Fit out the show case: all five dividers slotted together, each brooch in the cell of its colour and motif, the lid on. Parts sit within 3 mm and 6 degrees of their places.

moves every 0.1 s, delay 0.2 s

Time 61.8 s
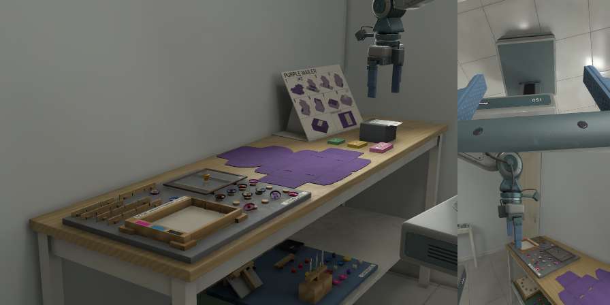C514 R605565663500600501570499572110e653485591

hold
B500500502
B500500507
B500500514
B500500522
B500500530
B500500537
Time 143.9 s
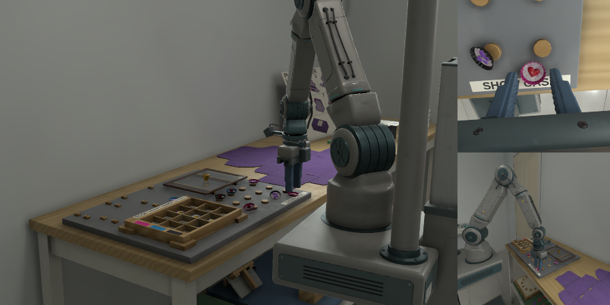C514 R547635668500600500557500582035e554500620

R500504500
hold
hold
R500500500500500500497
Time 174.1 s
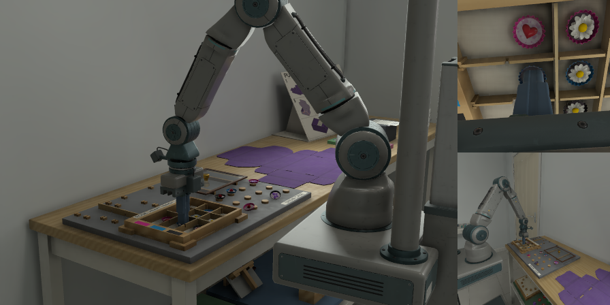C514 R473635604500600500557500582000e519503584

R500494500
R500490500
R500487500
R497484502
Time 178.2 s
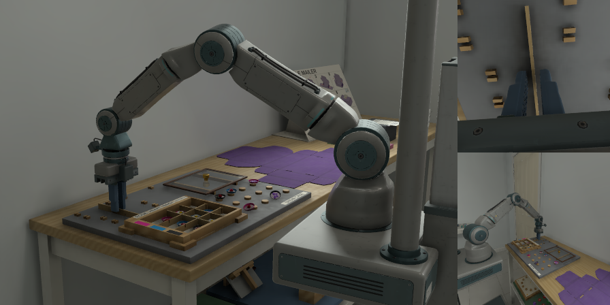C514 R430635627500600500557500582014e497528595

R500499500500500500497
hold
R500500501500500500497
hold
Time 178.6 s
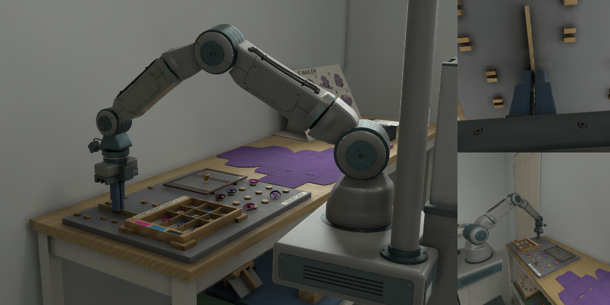C514 R430635627500600500557500582003e497528595

R501492500
R501479500
R504470497
R509473493500500500506
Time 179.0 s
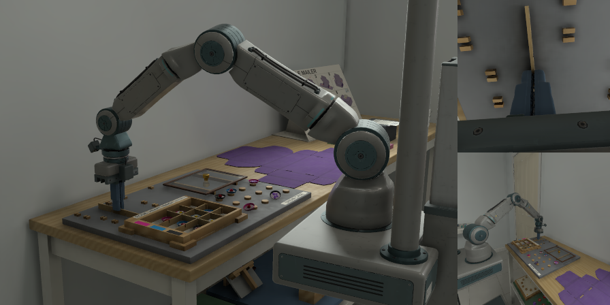C514 R430634627500600500557500582002e497528595

R519482486
R529490480
R538495474
R543498469
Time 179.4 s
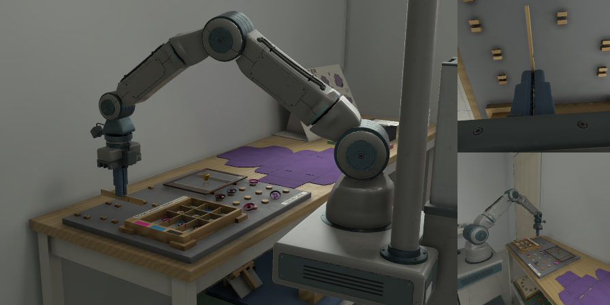C514 R433624624500600500557500582002e503520592

R546499467
R547500467
R545500469
R540500472
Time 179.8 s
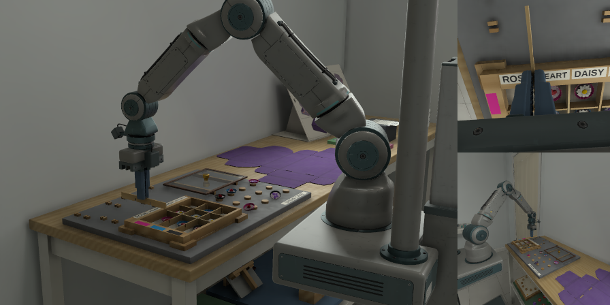C514 R450623613500600500557500582002e513507586

R531500478
R522500484499500500500
R513500491
hold
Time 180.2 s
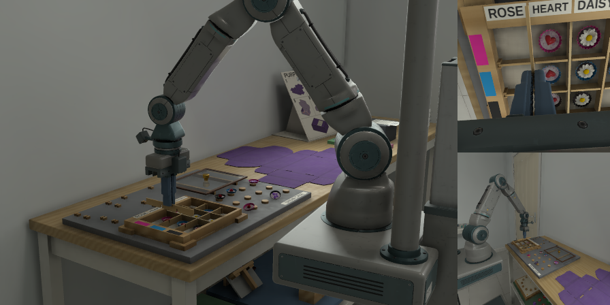C514 R466623601500600501557500582002e524499580

R501500499
hold
hold
R501506499499500498500
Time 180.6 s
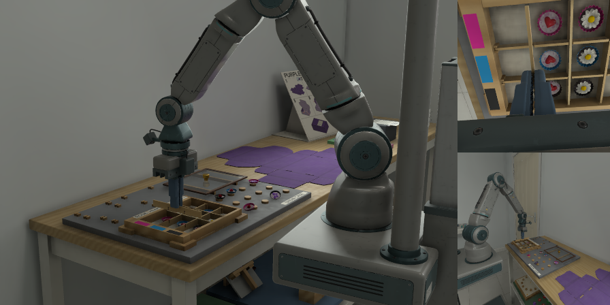C514 R469623599500600500557500582002e526498580

R502513499498500496500
R501514499498500496500
R500510500
R499505501
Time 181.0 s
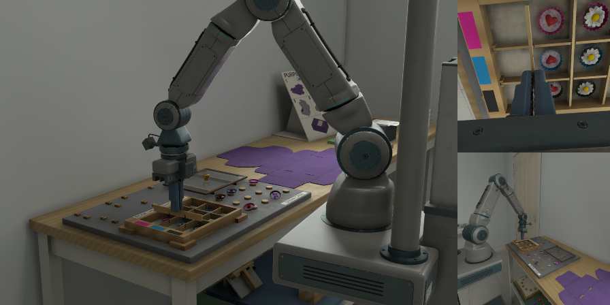C514 R470626598503600498557500582002e523499580

R497503503
R497502502501500503500
R499504501502500504500
R501507500503500504500
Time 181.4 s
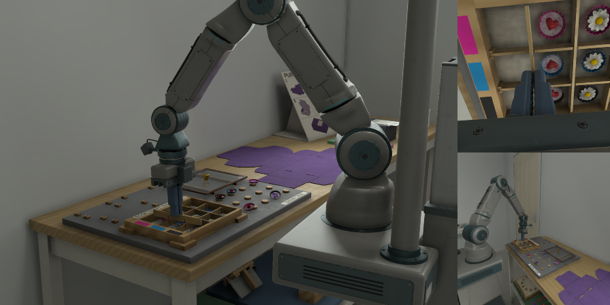C514 R469628599504600498557500582002e521501581

R501510500
R501511500
R500511500
hold
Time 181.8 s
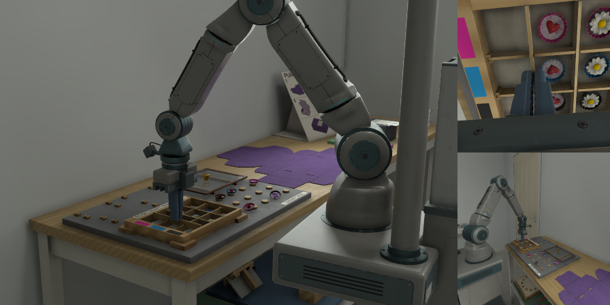C514 R469631599500600500557500582002e520501580

R500503500
hold
hold
R500502500500500500510
hold
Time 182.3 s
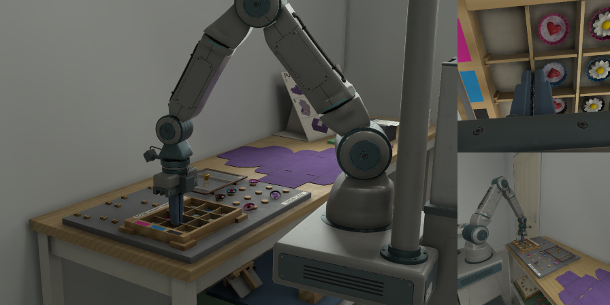C514 R469634599500600500557500582002e518503581

hold
hold
R500492499
R500480499
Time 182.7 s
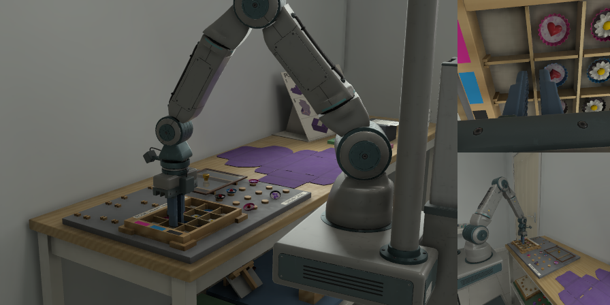C514 R469634599500600500557500582012e518503581

R502477504500500500527
R506486512
R511496523
R517499534
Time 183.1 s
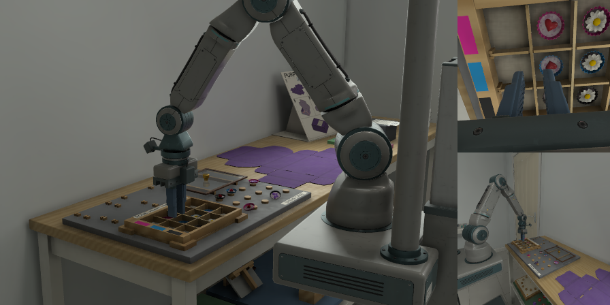C514 R470627600500600500557500582036e522500580

R522499544
R525500551
R526501554
R526501554
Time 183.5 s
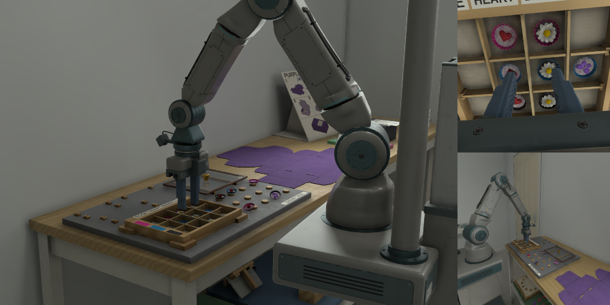C514 R477627615500600500557500582039e526499586

R526500555
R526500555
R527500555
R526500554e506507525
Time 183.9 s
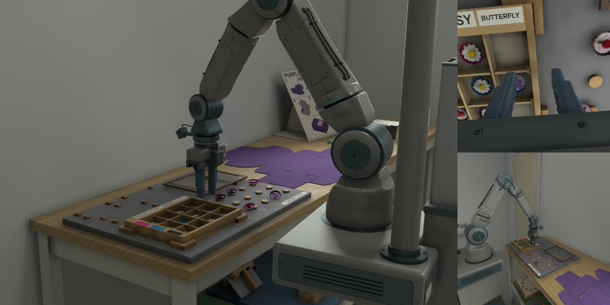C514 R488627637500600500557500582039e529499598

R525500551
R522499547
R519499538
R513500527
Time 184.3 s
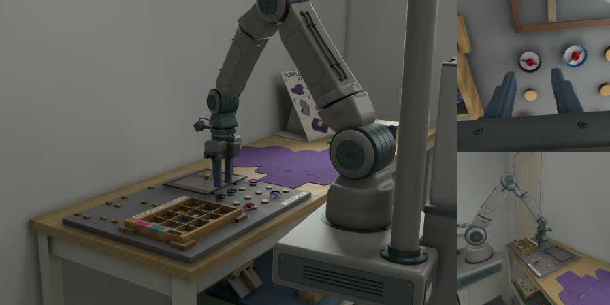C514 R498627659500600500557500582039e532502608

R507500515
hold
hold
hold
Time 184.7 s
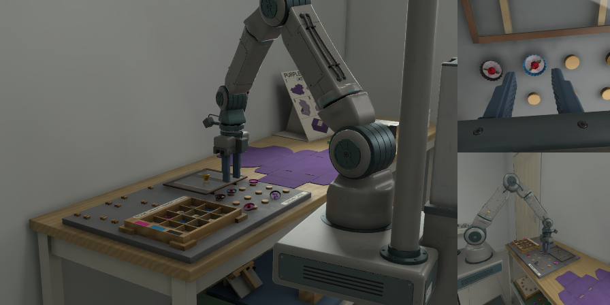C514 R503627669500600500557500582039e534504615

R500507500
R500515500500500500497
R500519500500500500496
R499517500
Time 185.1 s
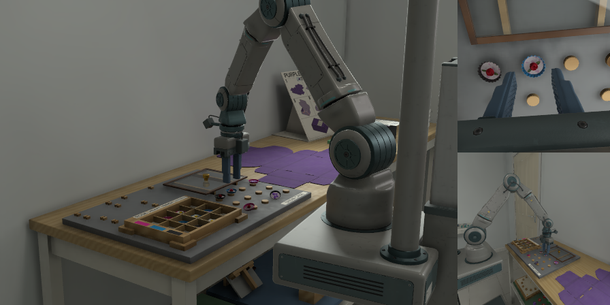C514 R503629669500600500557500582039e534505615

R500513500
R500509500500500500497
R500505500
R500501499500500500497
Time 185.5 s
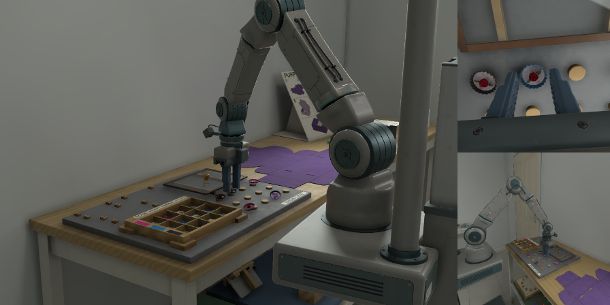C514 R503635669500600500557500582032e531508619

hold
R500498500
R500490500
R499480499
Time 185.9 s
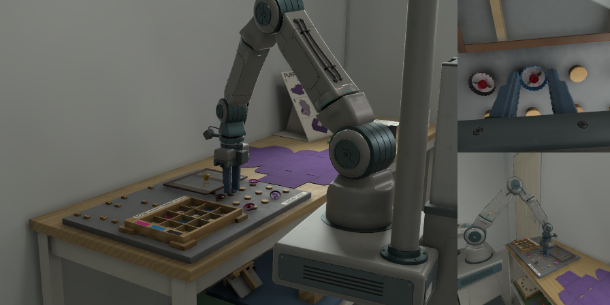C514 R503636669500600500557500582031e531508619

R496477491500497500496
R491481483500492500509
R485489469500487500500
R479495458500482500500
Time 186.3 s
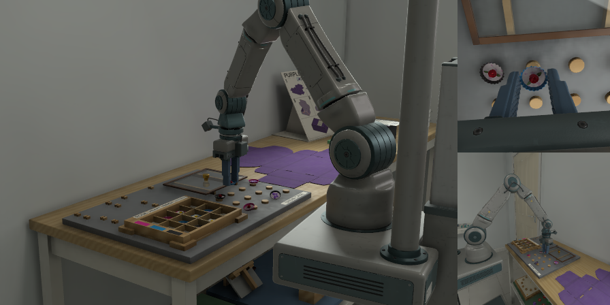C514 R502629666500600500555500584030e533505616

R475500449500478500500
R472501444499476500500
R471500442499475500500
R471500441500474500500
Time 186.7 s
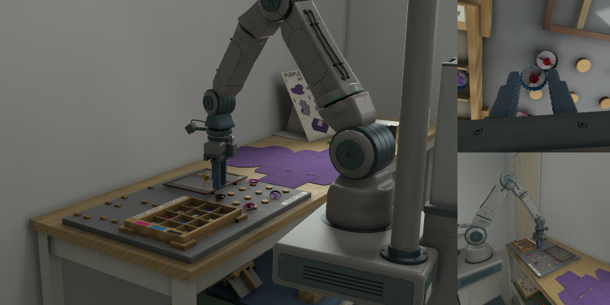C514 R493627649500600501531499595031e533501607

R471500441500474500500
R471500441500475500500
R471500442499475500500
R472500443499475500500
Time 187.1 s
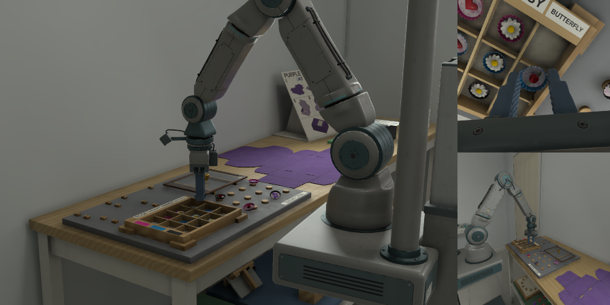C514 R481627625500600501495499600031e530499598

R474500448499477500500
R477501454500480500500
R483504466500485500500
R489508478500490500500
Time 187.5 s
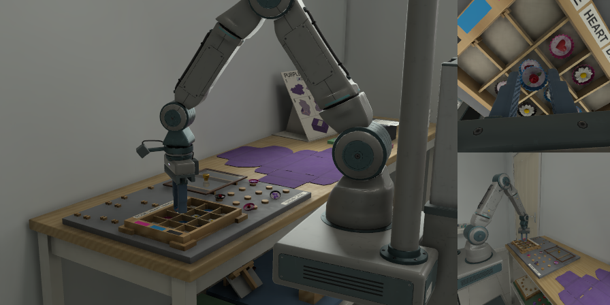C514 R470627602500600500462500593031e526499591

R495507489
R498503497
hold
hold
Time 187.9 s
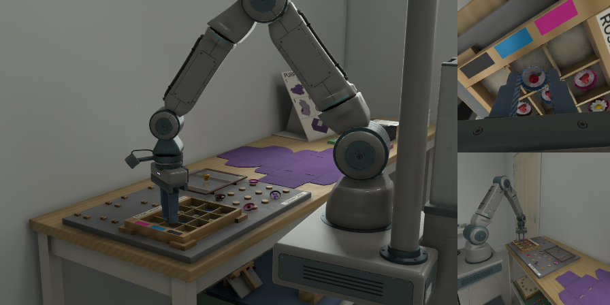C514 R466629594500600500451500587031e522502587

hold
R500503500
R500506500500500501500
R500507500
R500506500500500500510
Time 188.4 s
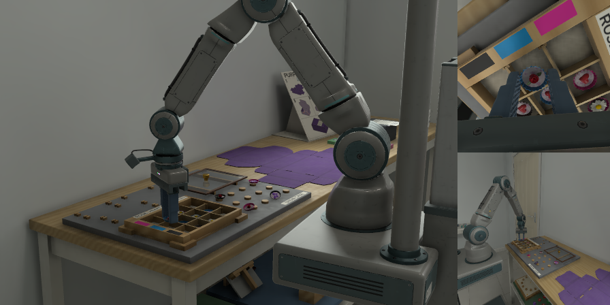C514 R466630594500600500452500587031e521502588

R500503500500500500503
R500501500500500500497
hold
R500500500
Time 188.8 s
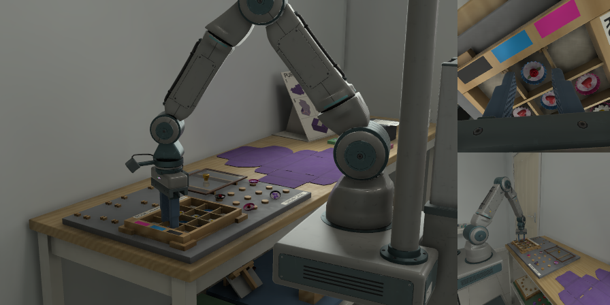C514 R466632594500600500451500587034e520503588

R500500500500500500497
hold
R500500500
hold
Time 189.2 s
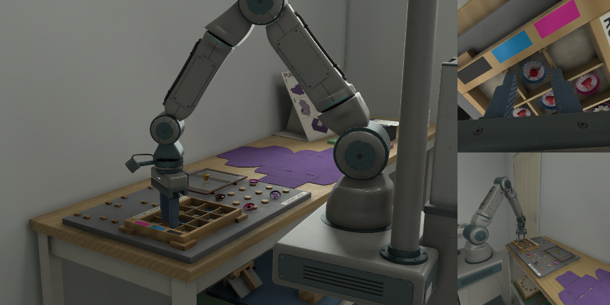C514 R466632594500600500452500587035e520503588

hold
R500493500
R501487501500499500504
R507486505
R514491512501499499500
